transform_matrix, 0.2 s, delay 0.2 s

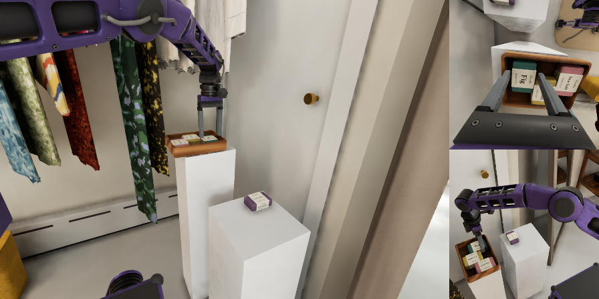R 557 425 846, 0 -1 -100, -100 -1 0, 58. Camera 280 -227 1070, 43 82 -38, 89 -45 3
matrix: 0.009 -1.000 0.000 0.557 -1.000 -0.009 -0.009 0.425 0.009 0.000 -1.000 0.846; gripper: 0.058

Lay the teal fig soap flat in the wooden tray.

matrix: 0.010 -1.000 0.000 0.540 -1.000 -0.010 -0.010 0.412 0.010 0.000 -1.000 0.923; gripper: 0.080
